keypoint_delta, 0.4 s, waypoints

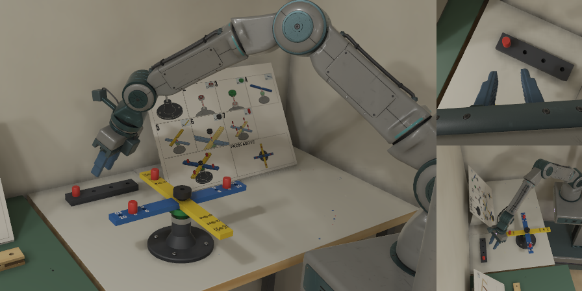R -235 535 1185, -42 88 21, 43 -1 90, 34. Camera 641, 2 37 93, 100 -5 0

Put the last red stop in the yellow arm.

R445547523493495503493496503
